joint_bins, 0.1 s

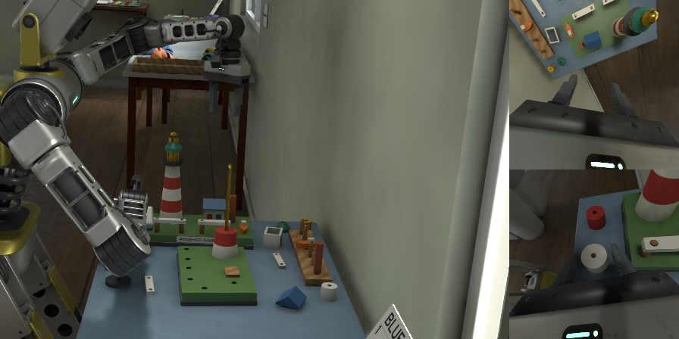R joints 42 18 -92 111 -131 40 -10, 215 155 29, -12 78 -62, 99 16 0, 59. L joints 119 56 -103 93 -73 100 -88, 450 300 316, 0 0 -100, -82 58 0, 60. Torso joints 392. Base. Camera 347 -1670 728, 9 96 -28, 100 -8 6

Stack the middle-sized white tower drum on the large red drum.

128 128 128 127 128 127 127 137 128 128 128 128 128 128 128 139 128 128 128 128
